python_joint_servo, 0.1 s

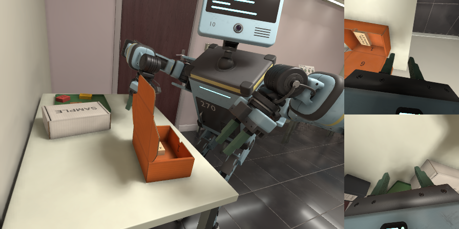R joints 144 44 -100 119 -87 100 -42, 468 -234 918, 12 -28 -95, 91 42 0, 69. L joints 142 61 -87 106 101 -78 15, 554 269 1005, 35 -30 -89, 55 83 -7, 38. Torso joints 306. Base. Camera 1001 445 1253, -71 -59 -38, -68 72 16
right.servo_j([2.511, 0.771, -1.742, 2.078, -1.515, 1.750, -0.735])
right.gripper.move(0.069)
left.servo_j([2.475, 1.059, -1.519, 1.842, 1.767, -1.365, 0.255])
left.gripper.move(0.038)
torso.move(0.306)
base.move(0.000, 0.000, 0.000)

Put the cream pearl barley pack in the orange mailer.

right.servo_j([2.491, 0.826, -1.771, 1.966, -1.551, 1.761, -0.774])
